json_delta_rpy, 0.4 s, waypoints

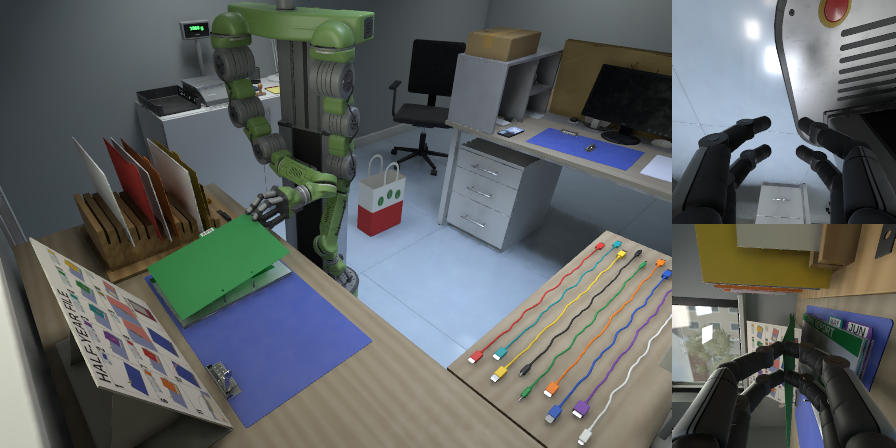R 491 184 957, 94 -35 -5, -8 -6 -100, 0, tips 18 -6 145, 18 5 145, -18 5 145, -18 -5 145. L 42 226 404, -33 11 -94, -26 -97 -2, 29, tips 18 23 146, 18 -22 147, -18 -22 147, -18 22 147. Base. Camera 1228 860 1576, -73 -41 -55, -49 87 1

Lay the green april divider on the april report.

{"right": {"position": {"x": -2.0, "y": -2.5, "z": -22.5}, "rotation": {"roll": 1.9, "pitch": -3.3, "yaw": -0.1}, "thumb": {"thumb_x": 0.0, "thumb_y": 25.2, "thumb_z": -16.2}, "index": {"index_x": 0.0, "index_y": -35.4, "index_z": -26.3}, "middle": {"middle_x": 0.0, "middle_y": -34.0, "middle_z": -23.0}, "ring": {"ring_x": 0.0, "ring_y": 34.0, "ring_z": -24.1}}, "left": {"position": {"x": 0.0, "y": 0.1, "z": 0.0}, "rotation": {"roll": 0.1, "pitch": 0.0, "yaw": 0.0}, "thumb": {"thumb_x": 0.0, "thumb_y": -0.3, "thumb_z": 0.5}, "index": {"index_x": 0.0, "index_y": -0.9, "index_z": 0.5}, "middle": {"middle_x": 0.0, "middle_y": -0.9, "middle_z": 0.5}, "ring": {"ring_x": 0.0, "ring_y": 0.9, "ring_z": 0.5}}}
